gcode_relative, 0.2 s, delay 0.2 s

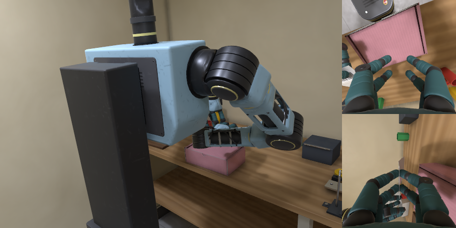R 487 3 965, 97 -3 -25, -25 1 -97, 0, tips 18 -5 130, 19 6 130, -19 6 130, -19 -6 130. L 526 125 959, 1 0 -100, 37 93 1, 30, tips 18 23 131, 19 -23 131, -19 -23 131, -19 23 131. Base. Camera -438 -531 1410, 69 66 -31, 66 -74 -10

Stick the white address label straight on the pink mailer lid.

T1 G91 G1 X7.0 Y29.8 Z-9.1 A0.2 B1.2 C0.2 S0.0
T2 G91 G1 X13.3 Y-1.7 Z-1.0 A0.0 B-0.2 C-3.2 S30.5
